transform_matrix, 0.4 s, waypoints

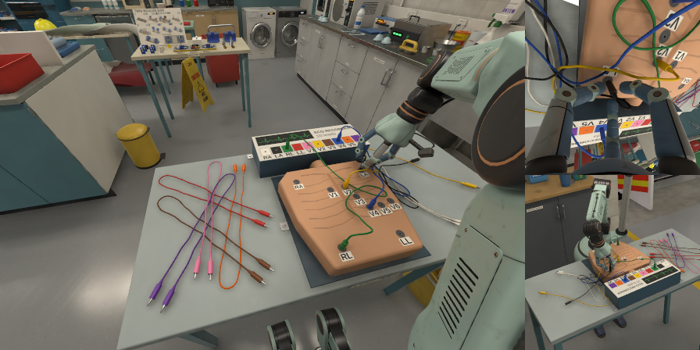R 433 -203 99, 7 30 -95, 24 92 30, 24, tips 0 -20 147, 18 10 146, -17 10 147. Base. Head -13 46. Camera 80 192 484, 68 -16 -72, -22 -97 0
matrix: -0.968 0.241 0.073 0.433 0.252 0.921 0.296 -0.203 0.004 0.305 -0.952 0.099; gripper: 0.024; thumb: 0.000 -0.020 0.147; index: 0.018 0.010 0.146; middle: -0.017 0.010 0.147
base: 0.000 0.000 0.000
head: -0.225 0.799

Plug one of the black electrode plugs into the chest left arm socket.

matrix: -0.967 0.253 0.001 0.434 0.253 0.967 0.007 -0.198 0.001 0.007 -1.000 0.105; index: 0.017 0.010 0.146
head: -0.223 0.799
